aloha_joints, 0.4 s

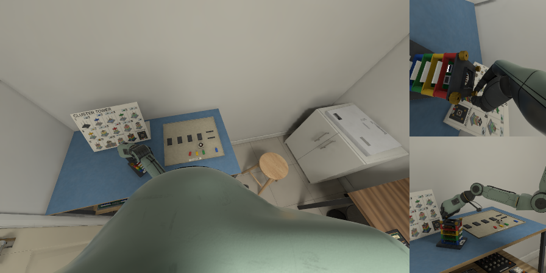R joints -33 7 95 15 -48 -78, 590 358 155, 72 1 -69, -1 100 0, 2, tips 18 40 148, 21 69 150, 8 52 81, -13 49 72. Torso joints 826. Base. Camera 97 -13 941, 52 -11 -85, -20 -98 0
[-0.575, 0.124, 1.666, 0.271, -0.839, -1.363, 0.02, 0.018, 0.040, 0.148, 0.021, 0.069, 0.150, 0.008, 0.052, 0.081, -0.013, 0.049, 0.072, 0.826, 0.000, 0.000, 0.000]

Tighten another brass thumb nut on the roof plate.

[-0.707, 0.134, 1.652, -0.202, -0.814, -0.812, 0.00, 0.024, 0.069, 0.137, 0.026, 0.042, 0.138, 0.008, 0.053, 0.077, -0.013, 0.051, 0.068, 0.826, 0.000, 0.000, 0.000]
